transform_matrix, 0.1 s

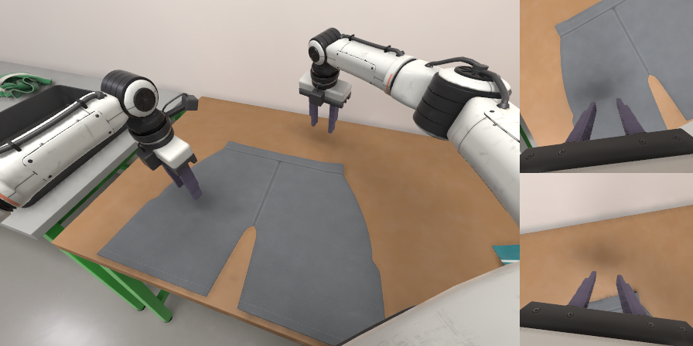R 650 -461 899, 14 -27 -95, -88 -47 0, 48. L 556 -22 899, 8 -14 -99, -88 -47 0, 48. Base. Head -23 46. Camera 142 -33 1333, 64 -27 -72, -39 -92 0
right matrix: 0.447 -0.883 0.141 0.650 -0.841 -0.469 -0.271 -0.461 0.305 0.003 -0.952 0.899; gripper: 0.048
left matrix: 0.462 -0.884 0.080 0.556 -0.872 -0.468 -0.143 -0.022 0.164 -0.004 -0.987 0.899; gripper: 0.048
base: 0.000 0.000 0.000
head: -0.401 0.799

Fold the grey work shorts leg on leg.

right matrix: 0.448 -0.883 0.140 0.652 -0.840 -0.469 -0.273 -0.459 0.307 0.004 -0.952 0.898
left matrix: 0.462 -0.883 0.080 0.557 -0.871 -0.469 -0.144 -0.019 0.165 -0.003 -0.986 0.898
base: -0.001 0.000 0.076
